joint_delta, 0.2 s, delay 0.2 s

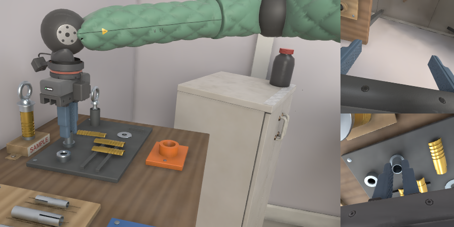R joints 89 57 -97 91 -91 82 41, 838 -432 38, 0 -1 -100, -12 -99 1, 15. L joints 97 39 -87 89 95 -97 51, 867 189 238, 0 0 -100, 0 100 0, 110. Torso joints 557. Base. Camera 544 116 302, 12 -94 -33, -98 -16 9

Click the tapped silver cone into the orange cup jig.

R511523506535503515506485 L500500500501500500501500 B500500500
